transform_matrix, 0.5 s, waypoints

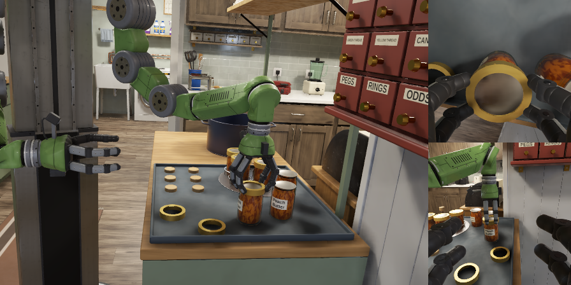R 444 34 230, 32 95 0, 95 -32 0, 81, tips 18 -49 147, 18 48 146, -18 48 146, -18 -49 147. L 521 396 115, 0 0 -100, 22 98 0, 56, tips 19 35 146, 18 -37 146, -18 -35 146, -18 34 146. Base. Camera 1211 -228 485, -79 55 -27, 56 83 7
right matrix: -0.001 0.949 0.316 0.444 0.000 -0.316 0.949 0.034 1.000 0.001 0.000 0.230; gripper: 0.081; thumb: 0.018 -0.049 0.147; index: 0.018 0.048 0.146; middle: -0.018 0.048 0.146; ring: -0.018 -0.049 0.147
left matrix: -0.976 0.220 -0.002 0.521 0.220 0.976 -0.002 0.396 0.002 -0.002 -1.000 0.115; gripper: 0.056; thumb: 0.019 0.035 0.146; index: 0.018 -0.037 0.146; middle: -0.018 -0.035 0.146; ring: -0.018 0.034 0.146
base: 0.000 0.000 0.000

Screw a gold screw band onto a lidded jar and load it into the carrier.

right matrix: 0.000 0.949 0.316 0.444 0.000 -0.316 0.949 0.034 1.000 0.001 0.000 0.230; index: 0.018 0.049 0.146; ring: -0.018 -0.048 0.147
left matrix: -0.194 0.981 -0.001 0.520 0.981 0.194 -0.004 0.397 -0.003 -0.002 -1.000 0.110; gripper: 0.041; thumb: 0.018 0.009 0.138; index: 0.020 0.002 0.134; middle: -0.016 0.003 0.133; ring: -0.016 -0.003 0.132
